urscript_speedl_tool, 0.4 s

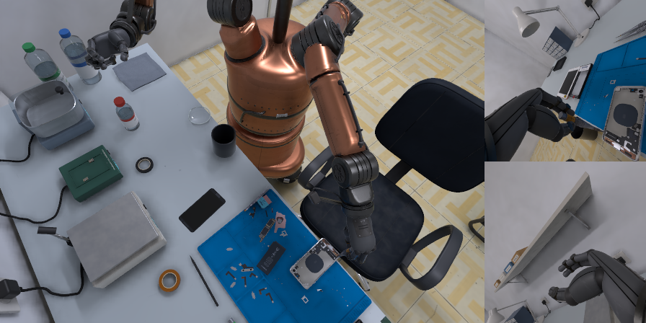R -252 410 446, 49 -15 -86, -87 -12 -48, 29, tips 13 18 105, 20 60 105, 5 60 105, -9 34 55. L 277 673 119, 10 98 -16, -20 18 96, 5, tips 7 -30 102, 18 -47 105, 5 -49 106, -8 -26 62. Camera 793, 3 88 47, 100 -3 0

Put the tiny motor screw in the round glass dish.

speedl(in_tool([0.000, 0.000, 0.000, 0.00, 0.00, 0.00]), a=5) # right
rq_move(161) # right
set_thumb([0.000, 0.000, 0.000]) # right
set_index([0.000, 0.000, 0.000]) # right
set_middle([0.000, 0.000, 0.000]) # right
set_ring([0.000, 0.000, 0.000]) # right
speedl(in_tool([0.002, 0.004, 0.000, 0.10, 0.24, 1.32]), a=5) # left
rq_move(255) # left
set_thumb([0.000, 0.000, 0.000]) # left
set_index([0.000, 0.000, 0.000]) # left
set_middle([0.000, 0.000, 0.000]) # left
set_ring([0.000, 0.000, 0.000]) # left
